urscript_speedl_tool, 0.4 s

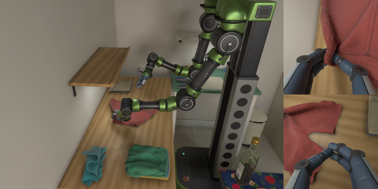R -27 755 1400, -50 86 -11, -17 3 99, 0, tips 0 -3 144, 12 3 146, -12 3 145. L -192 855 1149, -63 53 57, 61 79 -6, 0, tips 0 8 146, 12 -5 147, -12 -4 148. Base. Camera 891, 0 51 86, 100 1 0

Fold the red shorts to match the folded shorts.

speedl(in_tool([-0.024, 0.002, 0.039, 0.00, 0.00, 0.00]), a=5) # right
rq_move(255) # right
set_thumb([0.000, 0.000, 0.000]) # right
set_index([0.000, 0.000, 0.000]) # right
set_middle([0.000, 0.000, 0.000]) # right
speedl(in_tool([0.002, -0.002, -0.001, 0.00, 0.00, 0.00]), a=5) # left
rq_move(255) # left
set_thumb([0.000, 0.000, 0.000]) # left
set_index([0.000, 0.000, 0.000]) # left
set_middle([0.000, 0.000, 0.000]) # left
set_base([0.000, 0.000, 0.000])
